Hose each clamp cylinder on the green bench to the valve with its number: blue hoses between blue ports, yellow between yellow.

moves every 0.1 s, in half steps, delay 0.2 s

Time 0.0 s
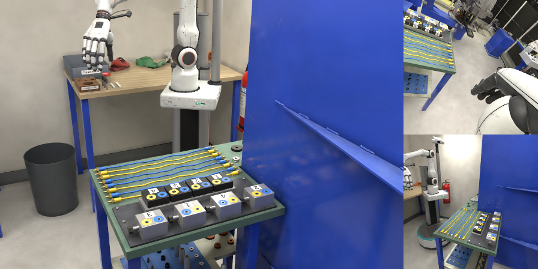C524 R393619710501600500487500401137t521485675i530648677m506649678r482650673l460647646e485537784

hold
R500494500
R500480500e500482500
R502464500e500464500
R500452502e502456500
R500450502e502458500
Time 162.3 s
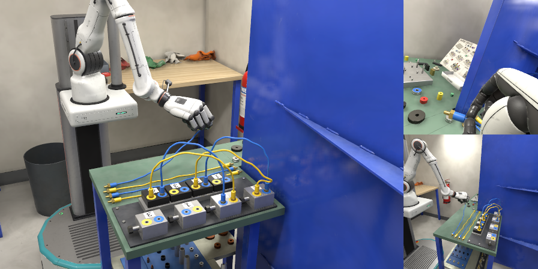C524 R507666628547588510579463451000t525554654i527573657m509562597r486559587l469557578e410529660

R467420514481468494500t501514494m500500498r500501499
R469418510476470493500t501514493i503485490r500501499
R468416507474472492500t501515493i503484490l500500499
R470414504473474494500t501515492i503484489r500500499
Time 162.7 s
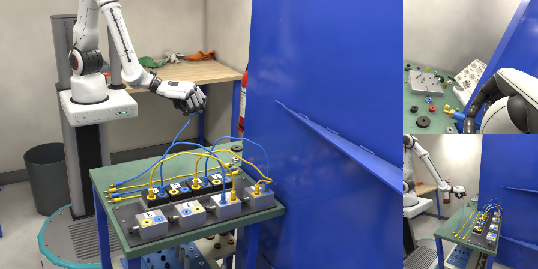C524 R499647632550586508586453480000t526554654i527573657m510562596r486559585l470557577e395523667

R473412499470478492500t501516492i503483489m500501499r500500498
R480412491469484490500t501517491i504483488
R491416474467490489500i504482488l501501499
R506430453466496490500t501518491m500500499r500501499
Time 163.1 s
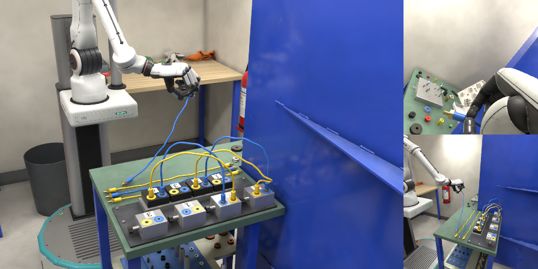C524 R494629632554584499584447506000t526554654i527573657m510562595r486559584l469557576e382520679

R526462430465500492500t501518490i504481487
R543498416468504496500t501519490
R551526414468506500500i504480486m499500499r500500499l500500499
R550540416467504502500t501520489
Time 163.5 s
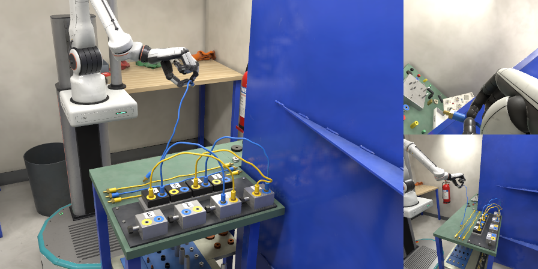C524 R495615622560578481580445524000t526554654i527573658m510563593r486560583l469558575e378520684

R545550420466504504500i504479485m500500499
R545556420466506504500t502521489r499501499
R543560423465506505500t502521488i505478484m500501499
R538562425464506507500t502522488r500501499l501501499
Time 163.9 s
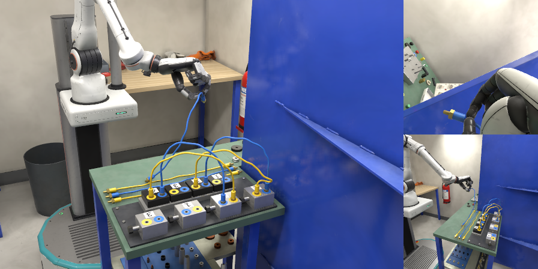C524 R505621605558573464581452533000t526554654i527573658m509563593r486560582l469558575e390522670

R532566426465508510500t502523487i505477483m500500499
R530570427466506511500m500500499r500500499
R528574431465506513500i505476482l500500499
R526580430467506514500t503524486i506476482m500500499r499501499
